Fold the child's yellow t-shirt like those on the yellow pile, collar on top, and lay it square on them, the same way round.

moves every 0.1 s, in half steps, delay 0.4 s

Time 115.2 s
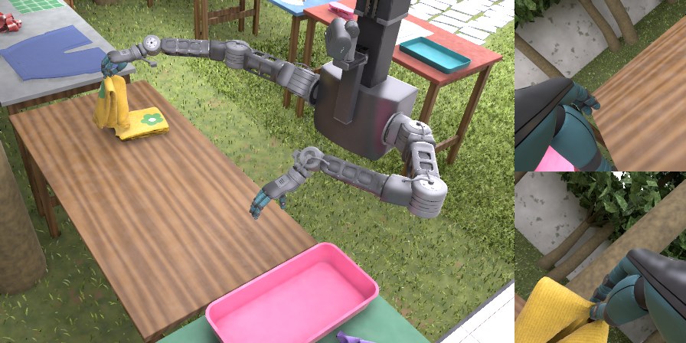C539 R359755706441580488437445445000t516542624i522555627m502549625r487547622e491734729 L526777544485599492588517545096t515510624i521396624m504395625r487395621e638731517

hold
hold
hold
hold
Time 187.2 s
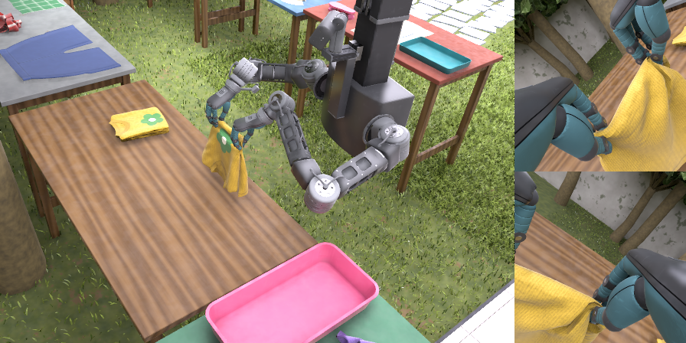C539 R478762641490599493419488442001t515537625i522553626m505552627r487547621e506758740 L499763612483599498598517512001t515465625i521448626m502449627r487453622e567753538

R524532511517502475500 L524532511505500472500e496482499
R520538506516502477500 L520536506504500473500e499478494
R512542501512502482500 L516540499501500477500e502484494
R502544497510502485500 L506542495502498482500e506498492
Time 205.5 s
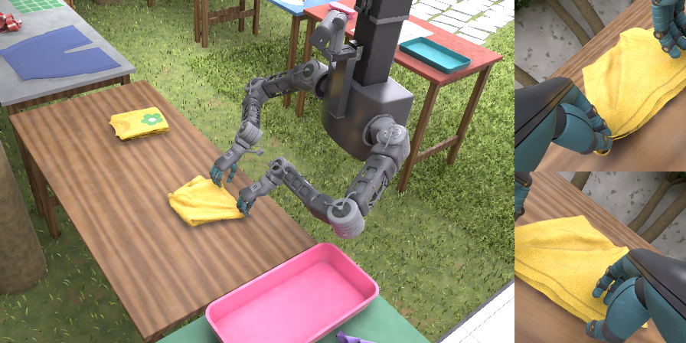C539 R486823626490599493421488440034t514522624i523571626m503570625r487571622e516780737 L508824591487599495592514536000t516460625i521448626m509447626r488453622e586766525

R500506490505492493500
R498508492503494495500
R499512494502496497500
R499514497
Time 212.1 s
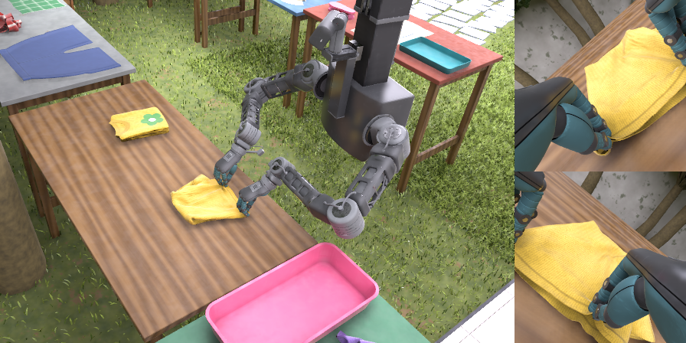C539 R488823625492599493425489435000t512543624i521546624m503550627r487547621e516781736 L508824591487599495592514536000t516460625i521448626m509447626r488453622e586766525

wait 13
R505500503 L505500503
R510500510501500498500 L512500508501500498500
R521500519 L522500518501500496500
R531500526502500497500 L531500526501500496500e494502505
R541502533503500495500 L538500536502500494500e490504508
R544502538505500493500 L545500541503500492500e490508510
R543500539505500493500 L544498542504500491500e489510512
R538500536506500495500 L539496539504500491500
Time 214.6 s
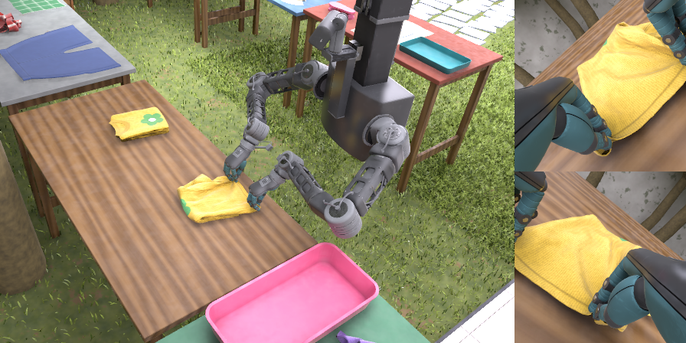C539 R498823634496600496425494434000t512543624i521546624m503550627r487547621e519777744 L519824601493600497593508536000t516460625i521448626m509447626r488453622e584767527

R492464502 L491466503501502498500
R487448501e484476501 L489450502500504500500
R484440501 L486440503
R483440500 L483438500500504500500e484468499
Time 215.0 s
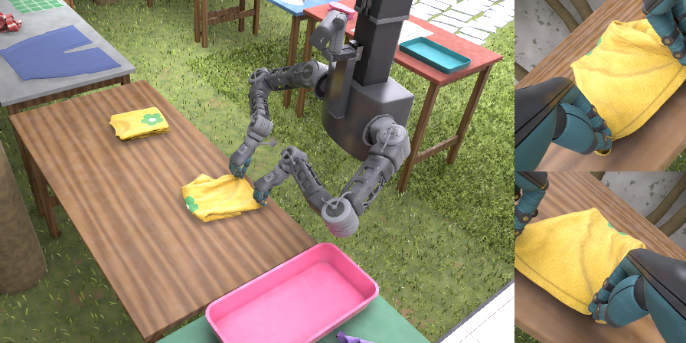C539 R503823639500600499425499434000t512543623i521546624m503550627r487547621e520774747 L524823606499600500593501536000t516460625i521448626m509447626r488453622e582769529

R482446498501500498500 L481444499499504497500e485468497
R482452495 L480452494e487472498
R477456491502500497500 L477456491502502497500e491476499
R474458489 L474458489502502497500
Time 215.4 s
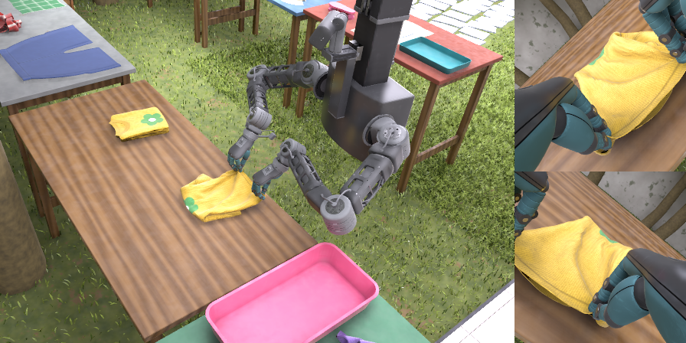C539 R501814639500600500425500434000t512543623i521546624m503550627r487547621e518770748 L522814606499600500594500534000t516460625i521448626m509447626r488453622e580765529

R469456486502500497500 L469456486
R467460485 L467460485499502497500
R465462483501500498500 L465462483501502496500
R466468482501500498500 L465468483
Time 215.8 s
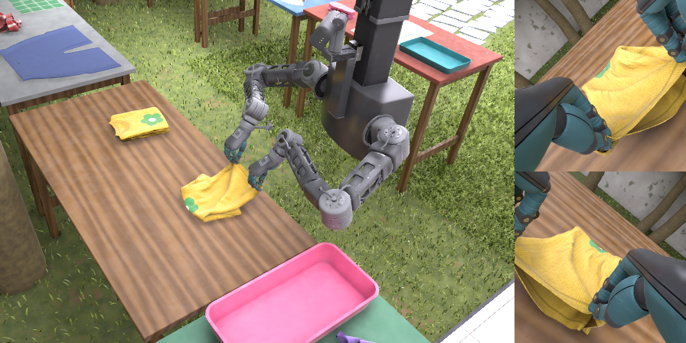C539 R497804639501600501425501434000t512543623i521546624m503550627r487547621e514768746 L518804606501600500595499532000t516460625i521449626m509447626r488453622e578760529

R470474484 L468474483501502498500
R476480486503500499500 L475480487
R482486490 L482486490
R490492493 L490492493
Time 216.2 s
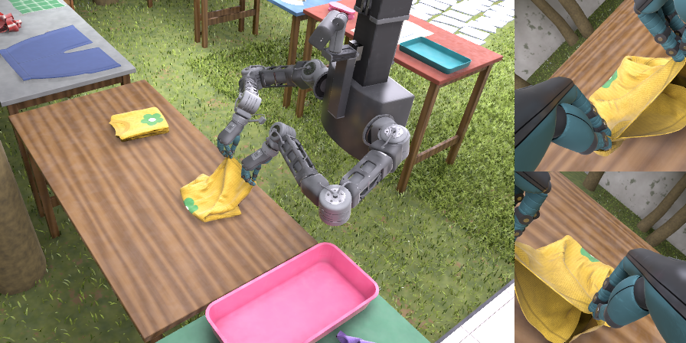C539 R490795635503600502425503434000t512543623i521546624m503550627r487547621e510767740 L511795603504600501595496531000t516460625i521449626m509447626r488453622e576755529

L495496497
R498500499 L500500500501500498500
hold
L500500500
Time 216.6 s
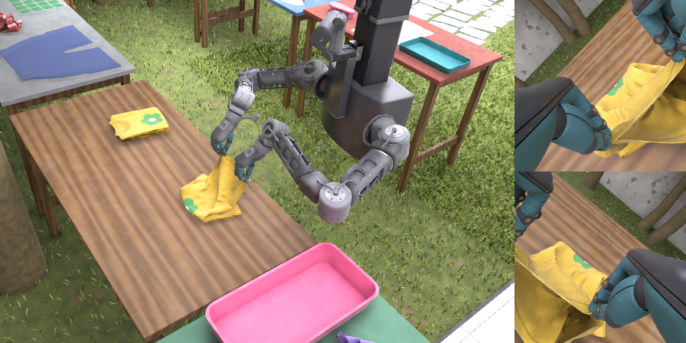C539 R485791633504600503425505434000t512543623i521546624m503550627r487547621e507767735 L506791600505600501595495530000t516460625i521449626m509447626r488453622e575753529

hold
hold
hold
hold
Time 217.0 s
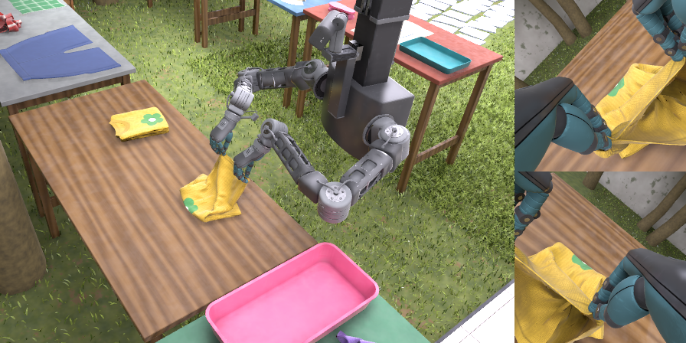C539 R484790632504600503425505434000t512543623i521546624m503550627r487547621e507767735 L505790600505600502595494530000t516460625i521449626m509447626r488453622e575753529

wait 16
Rt508537478i497479488m503486491r500501501
Rt505520490i499494496m502498496r500509502
Rt503492500i501516502m500514499r498521502
Rt503477502i501522502m500524501r499521500
Rt503473502i500522501m501519499r501514499
Ri498517499r502508499
Rt500493500i499507499m501502499
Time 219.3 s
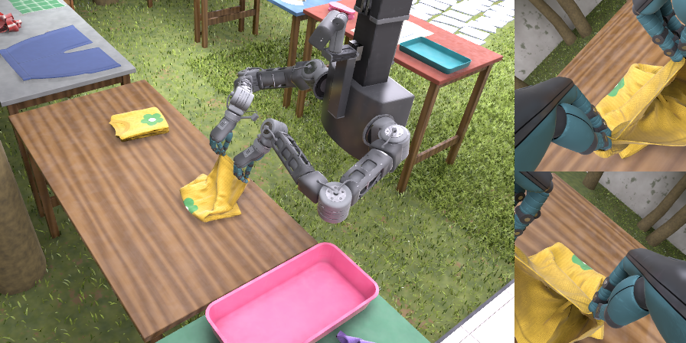C539 R484790632503600503425505434000t512545623i522548625m503552626r487552622e507767735 L505790600505600502595494530000t516460625i521449626m509447626r488453622e575753529

Rt499500500
Rt500502500i500499500m500499500
hold
hold
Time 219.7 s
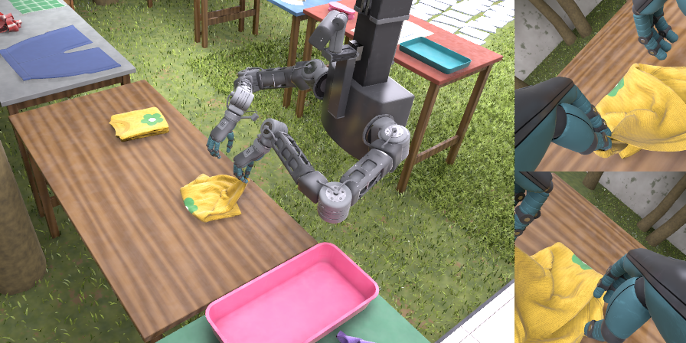C539 R484790632503600503425505434038t515520624i521572625m504573625r487571622e507767735 L505790600505600502595494530000t516460625i521449626m509447626r488453622e575753529

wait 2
R498498503500498500500
R495496507500496500500
R494492513497492501500
R490492518496488502500
R489492524497484505500
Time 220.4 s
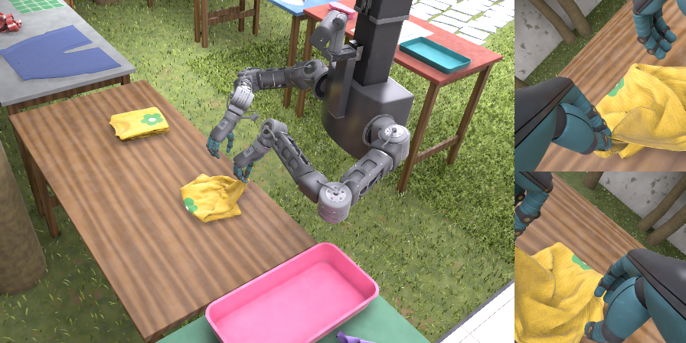C539 R484790632503600503425505434036t515521624i521572625m504572625r488572622e507767735 L505790600505600502595494530000t516460625i521449626m509447626r488453622e575753529

R487494525497482505500
R489496526495480504500
R489502526496476502500
R490506529495472504500
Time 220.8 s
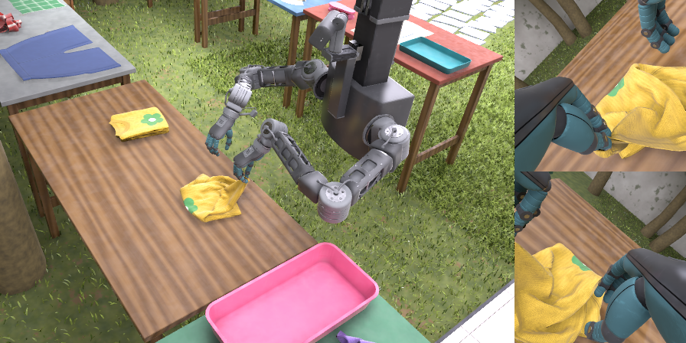C539 R483789635502600502430503429036t515521624i521572625m504572625r488572622e508765738 L505790600505600502595494530000t516460625i521449626m509447626r488453622e575753529

R491510530493470503500
R493514532493470503500
R493518532493472503500
R494518530493474503500
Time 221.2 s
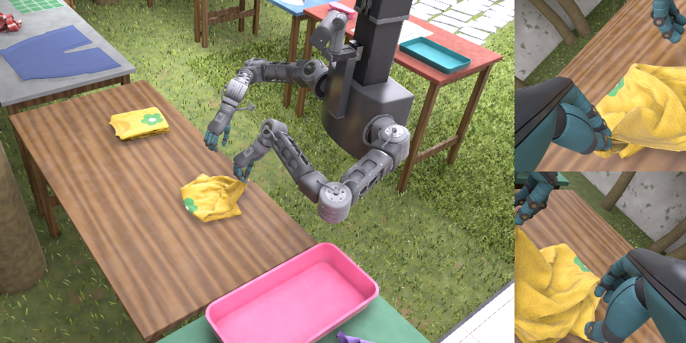C539 R481788640500600500440499420036t515521624i521572625m504572625r488572622e512761747 L505790600505600502595494530000t516460625i521449626m509447626r488453622e575753529

R495516525495478504500
R498512518496484502500
R499510509
R499504504500496500500
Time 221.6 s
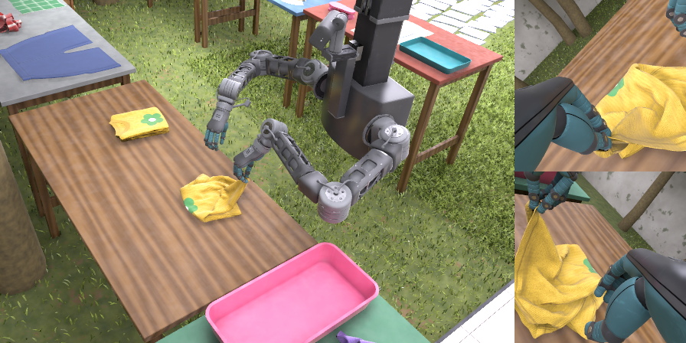C539 R479792647498600494460494409036t515521624i521572625m504572625r488572622e518755756 L505790600505600502595494530000t516460625i521449626m509447626r488453622e575753529

hold
R500500500500500500500
hold
hold
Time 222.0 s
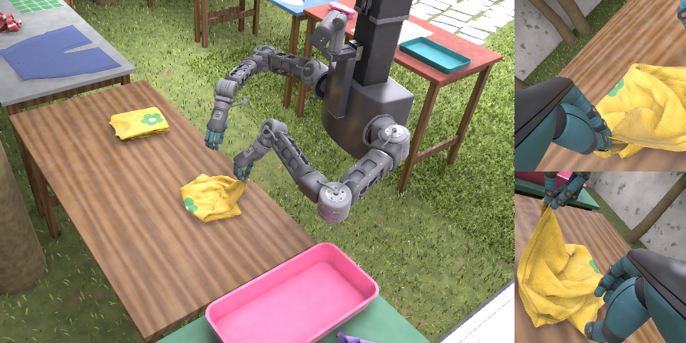C539 R478794650497600491469491405036t515521624i521572625m504572625r488572622e522751760 L505790600505600502595494530000t516460625i521449626m509447626r488453622e575753529

hold
R503504499t500501500i500499500m500498500r500499500
R505508496t500505500i500498500
R510514492501500498500t500501500i500501500m500499500
R512520489t500507499i500497500m500498500
R516530487503500499500t500499500i500499500m499500500
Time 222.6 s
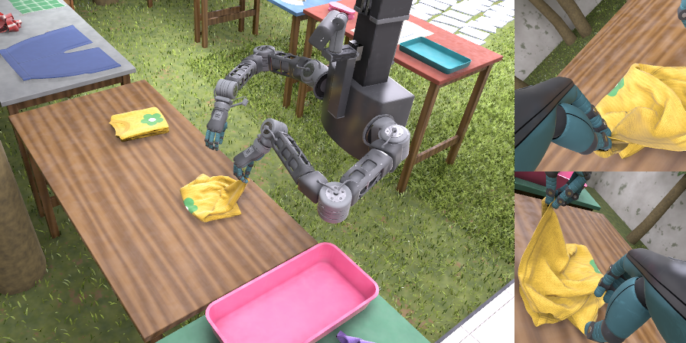C539 R478794650497600492469491405036t515521624i521572625m504572625r488572622e522751760 L505790600505600502595494530000t516460625i521449626m509447626r488453622e575753529

R520536485503500499500i500499500m500501500
R521542483503500499500m500501500
R520544485503500499500t500498500
R516544487503500499500
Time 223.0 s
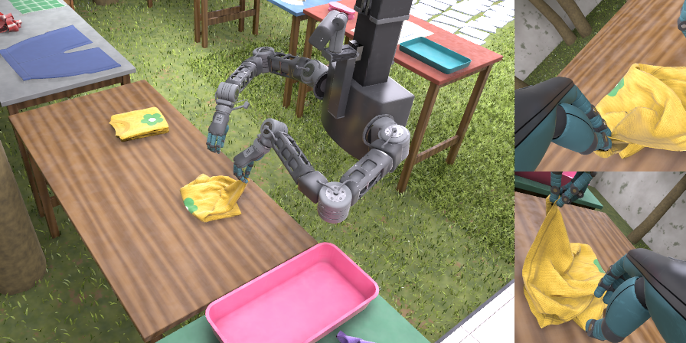C539 R480797648498600492469492405030t515526624i521571625m504570625r488571622e521753759 L505790600505600502595494530000t516460625i521449626m509447626r488453622e575753529

R514544490504500498500
R511544491
R510544492503500499500
R507546493
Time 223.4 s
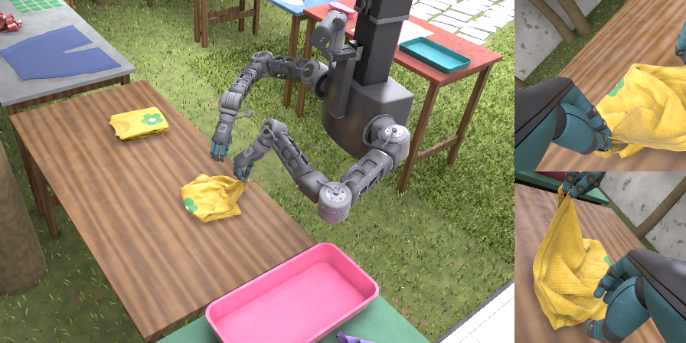C539 R484806645498600494469494405033t515523624i521570625m504571625r488571622e520758757 L505790600505600502595494530000t516460625i521449626m509447626r488453622e575753529

R505548496
R503548499
R501546498
R500540500
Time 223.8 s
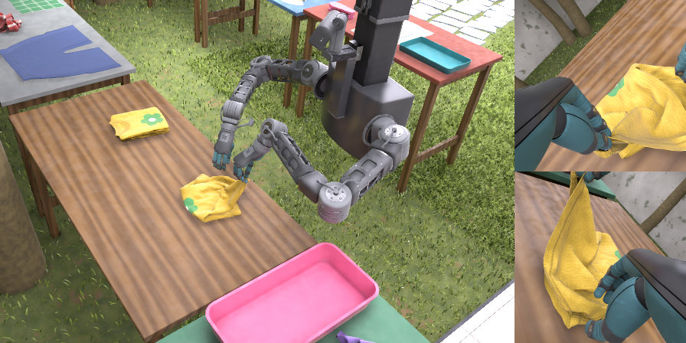C539 R487815643499600496469496405033t515523624i521570625m504571625r488571622e520762755 L505790600505600502595494530000t516460625i521449626m509447626r488453622e575753529

R500530500e499504497
R500520500
R497512501
R500506500
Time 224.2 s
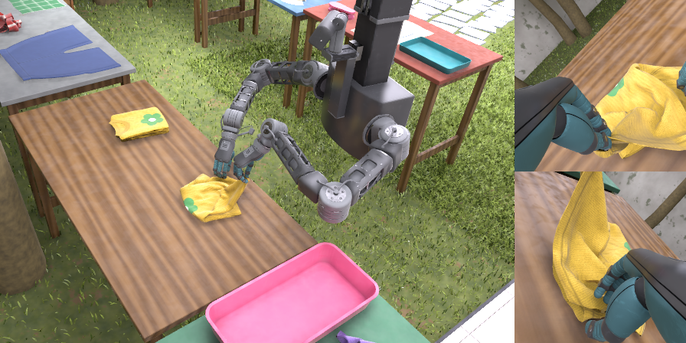C539 R487825643499600497469497405033t515523624i521570625m504571625r488571622e521766753 L505790600505600502595494530000t516460625i521449626m509447626r488453622e575753529

hold
hold
R500502500
hold
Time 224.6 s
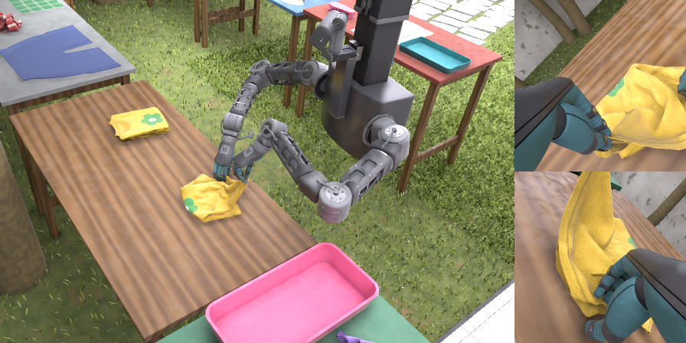C539 R487829643499600497469496405033t515523624i521570625m504571625r488571622e521767753 L505790600505600502595495530000t516460625i521449626m509447626r488453622e575753529

hold
Ri500501501
hold
Rt500504500i500496500m500495500r500494500
R500504500i500494500
Rt500504500i500494500m500495500r500494500
Rt500504500i500494500m500495500r500494499
Ri500494500m500495500r500494500
Rt500503500i500493499m500495500r500494500
Rt500504501i500493500m500495500r500495500
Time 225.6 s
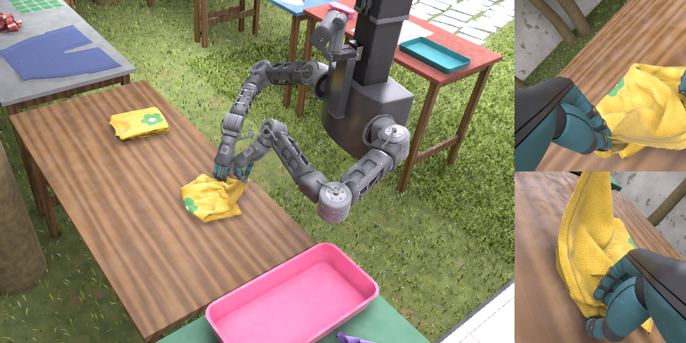C539 R487829643499600496469496405027t515526624i521567626m504567625r488566622e521767753 L505790600505600502595495530000t516460625i521449626m509447626r488453622e575753529

Rt500504500i500494500m500495500r500494500
Rt500505500i500495500m500495500r500494500
Rt500506500i500493500m500495500r500494500
Ri500493499m500494500r500494500
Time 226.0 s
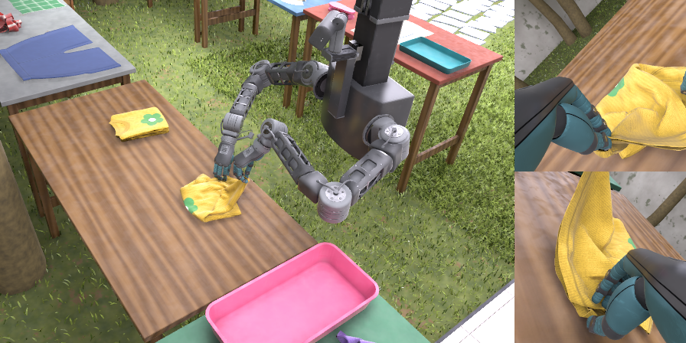C539 R487829643499600496469496405017t515529624i521560626m504562625r488560622e521767753 L505790600505600502595495530000t516460625i521449626m509447626r488453622e575753529

Rt500505500i500492499m500494500r500494500
Rt500506499i500493498m500494499
Rt500508499m500494499r500497499
Rt500508498i499496499m500497499
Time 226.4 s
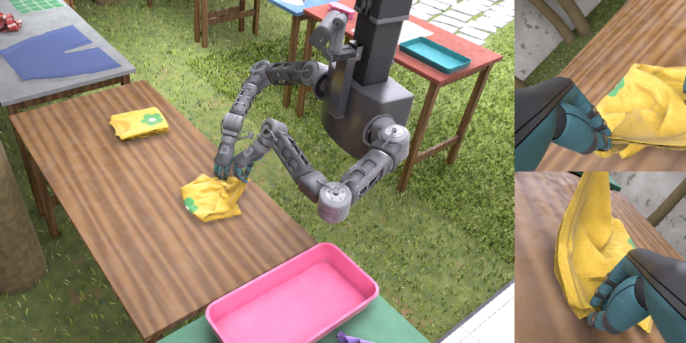C539 R487828642499600496469496405006t515535625i521555627m504556626r488553622e521767753 L505790600505600502595495530000t516460625i521449626m509447626r488453622e575753529

Rt502525490i498486494m501492496
Rt504540480i497477489m501487493
Rt506546473i497473485m502485491
Rm502485492
Rm504486493
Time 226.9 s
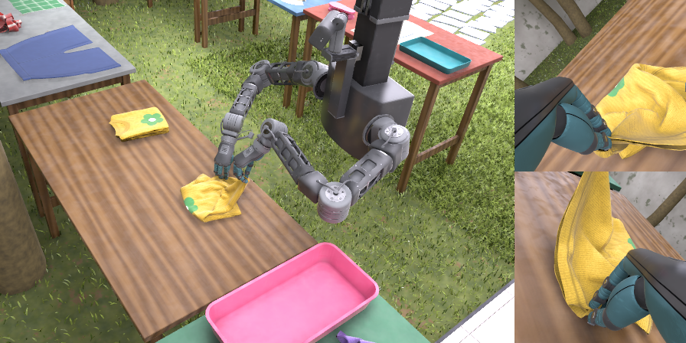C539 R487828642499600496469496405001t515535626i521551626m503552626r488547621e521767753 L505790600505600502595495530000t516460625i521449626m509447626r488453622e575753529

Rt506545474m503486492
Ri497472485m501485492
hold
R502502501
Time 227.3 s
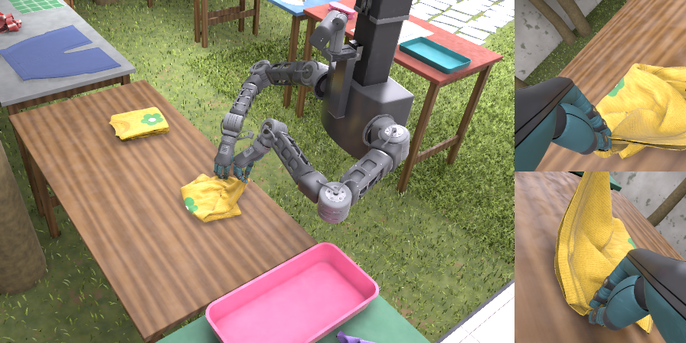C539 R487829643499600496469496405000t516537625i521551626m504551626r488547621e521767753 L505790600505600502595495530000t516460625i521449626m509447626r488453622e575753529

R501496503
R499484504503502499500 L502500501
R497470505t506546474m503485492 L503498502
R495454504503504499500 L504498501
R492446504504504498500i497471485 L503498499
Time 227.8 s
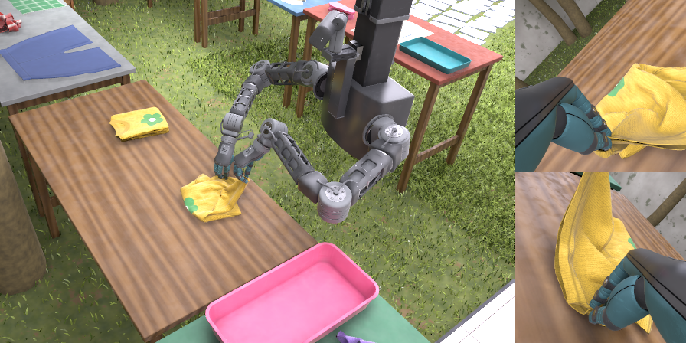C539 R487828643499600496469496405000t515537625i521551626m502551626r488547621e521767753 L505790600505600502595495530000t516460625i521449626m509447626r488453622e575753529

R489442505504504498500 L503498499
R488444506504504498500m501484491 L504498501
R487444508503506499500t506546473
R485444507503506499500 L504500501
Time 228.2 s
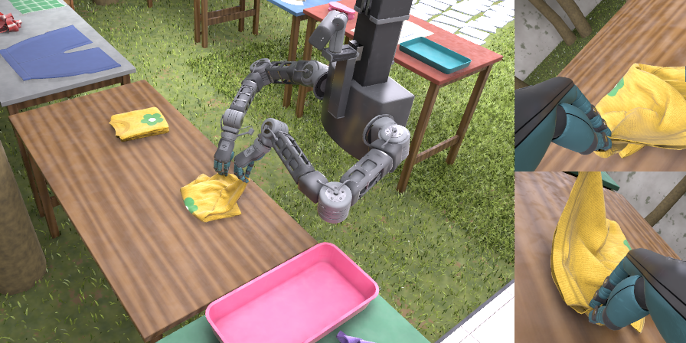C539 R487824643499600498468497405000t515537625i521552626m503551626r488547621e521765754 L506790600505600502595494529000t516460625i521449626m509447626r488453622e575753529

R481444506503506499500 L504498501
R477444506501504498500 L504498501
R477444506501504498500
R475446505503506499500 L503498502
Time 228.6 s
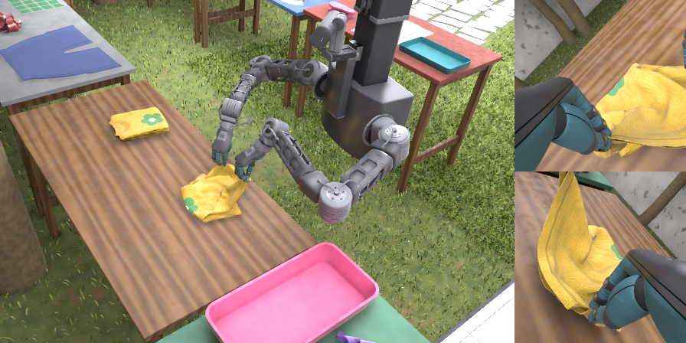C539 R484811645500600501464501407000t515537625i521551626m504551626r488547621e519761754 L506790600505600502595495530000t516460625i521449626m509447626r488453622e576753528

R478454504 L504498501
R478460504501504498500
R485470504 L503500499
R489482502500502500500
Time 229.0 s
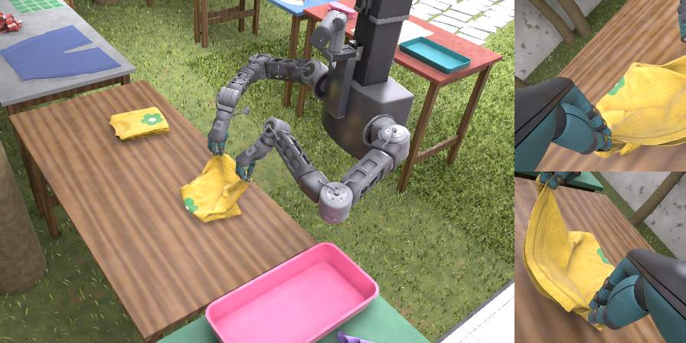C539 R480800646501600502461502408000t515537625i521551626m504551626r488547621e517758754 L507789600505600502595495530000t516460625i521449626m509447626r488453622e576753528

hold
R498498499 L500500500
hold
hold
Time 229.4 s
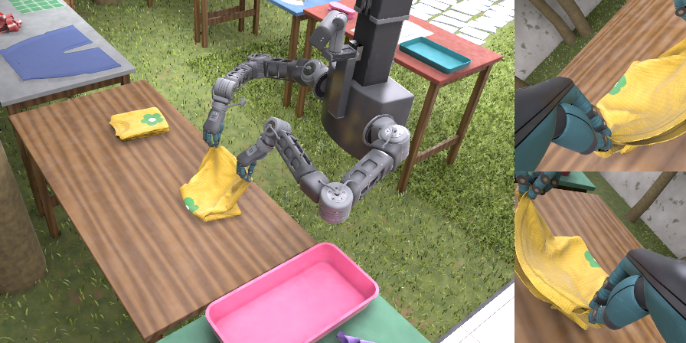C539 R476791647502600503459503409000t515537625i521551626m504551626r488547621e515757752 L508789600505600502595495530000t516460625i521449626m509447626r488453622e576753528

hold
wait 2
Le499490497
Le499474494
Le498454492
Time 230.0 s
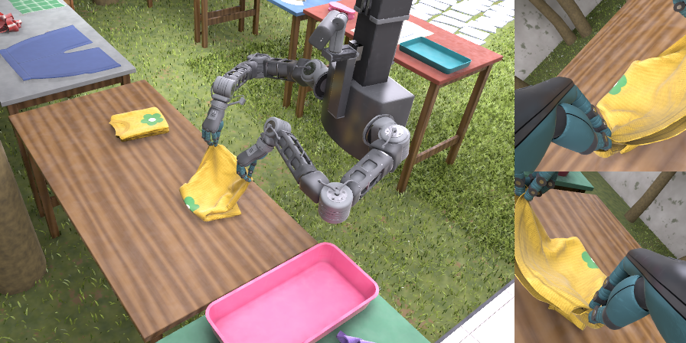C539 R475790647501600503458503409000t515537625i521551626m504551626r488547621e515757752 L508789600505600502595494530000t516460625i521449626m509447626r488453622e576753528

Le498438492
Le497430493
Re500506500 Le498428496
L501500498e499428502
Re499496502 Le499428504
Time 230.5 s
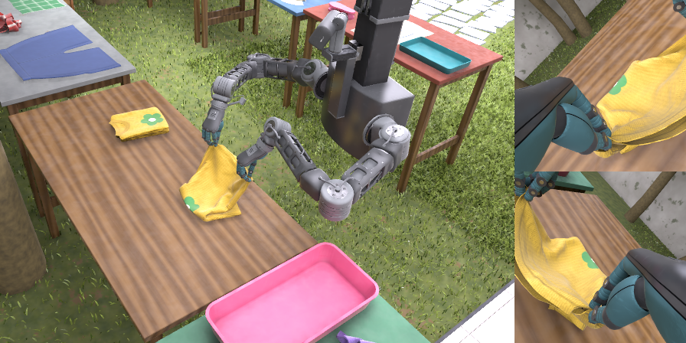C539 R475790647501600503458503409000t515537625i521551626m504551626r488547621e515757752 L508789600505600502595495529000t516460625i521449626m509447626r488453622e576748527

Le499432509
R497496501 L498496499e502440508
R496496499 L498496496499500502500e502468504
R491484496499502502500 L495486489e507486497
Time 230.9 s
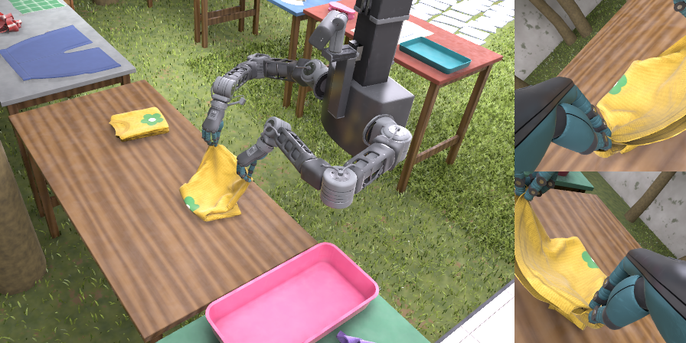C539 R475790647502600503458503409000t515537625i521551626m504551626r488547621e515758752 L508789600505600502595495529000t516460625i521449626m509447626r488453622e575733527

R483472493496502502500 L492474483499500504500e513488492
R477464491493502503500 L487464477497500508500
R471450490492504504500 L488450472498500511500
R466438489489504505500 L485442468496500512500
